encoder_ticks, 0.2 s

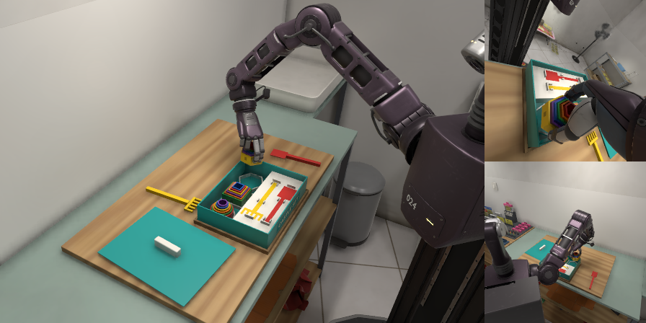R joints -37 140 -31 89 -164 -69 -150, 349 -407 120, 0 0 -100, -5 100 0, 56, tips 13 4 105, 20 72 105, 5 73 105, -8 36 47, -18 35 42. Torso joints 605. Base. Camera 675 499 773, -25 -77 -58, -96 28 5
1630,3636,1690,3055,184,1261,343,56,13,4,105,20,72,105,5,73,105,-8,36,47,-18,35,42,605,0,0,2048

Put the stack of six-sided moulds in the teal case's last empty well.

1572,3679,1713,3050,180,1234,251,41,14,16,105,20,64,105,5,67,104,-8,36,47,-18,35,42,603,0,0,2048
